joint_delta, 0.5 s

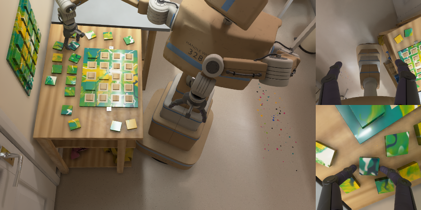R joints 92 105 -122 71 -60 10 67, 90 -710 23, 0 0 -100, 99 -15 0, 57, tips 0 -37 146, 0 36 147. L joints 131 -12 -107 80 -71 43 -87, 347 -2 295, 0 0 -100, 0 -100 0, 126, tips 0 75 146, 0 -74 147. Torso joints 525. Base. Camera 892 -63 1328, -45 -6 -89, -38 92 14

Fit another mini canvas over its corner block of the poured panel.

R502496478499519505507501t500500500i500500500
